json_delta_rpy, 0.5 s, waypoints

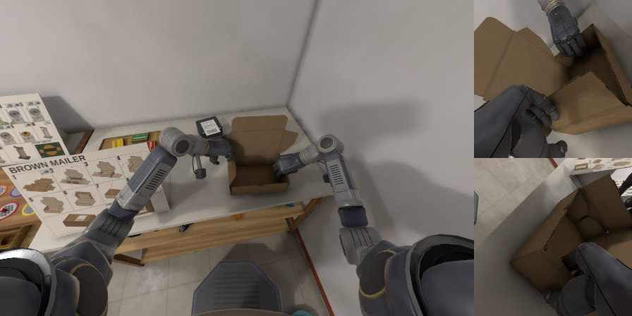R 498 -215 28, 24 4 -97, -13 99 1, 3, tips 14 39 123, 19 57 124, 6 56 122, -12 56 120, -27 56 109. L 509 44 127, 26 -1 -97, -38 92 -11, 30, tips 15 -24 125, 21 -70 126, 4 -69 125, -12 -70 122, -28 -71 110. Base. Camera 110 -2 622, 64 -2 -77, -3 -100 0

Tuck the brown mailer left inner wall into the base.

{"right": {"position": {"x": 0.1, "y": 0.0, "z": -0.7}, "rotation": {"roll": 0.1, "pitch": 0.0, "yaw": 0.0}, "grip": 0.00, "thumb": {"thumb_x": 3.9, "thumb_y": 30.6, "thumb_z": -15.9}, "index": {"index_x": 0.3, "index_y": -15.7, "index_z": -7.0}, "middle": {"middle_x": -0.6, "middle_y": -12.9, "middle_z": -7.0}, "ring": {"ring_x": 0.0, "ring_y": -2.9, "ring_z": -1.4}, "little": {"little_x": 0.2, "little_y": -0.3, "little_z": -0.1}}, "left": {"position": {"x": -2.3, "y": -31.1, "z": -26.6}, "rotation": {"roll": 5.2, "pitch": 0.8, "yaw": -18.7}, "grip": 0.32, "thumb": {"thumb_x": 0.4, "thumb_y": 0.0, "thumb_z": -0.4}, "index": {"index_x": 0.1, "index_y": 0.0, "index_z": 0.1}, "middle": {"middle_x": 0.0, "middle_y": -0.1, "middle_z": -0.1}, "little": {"little_x": 0.1, "little_y": -0.1, "little_z": 0.0}}, "base": {"forward": 0.1, "left": 0.1, "turn_left": 0.0}}
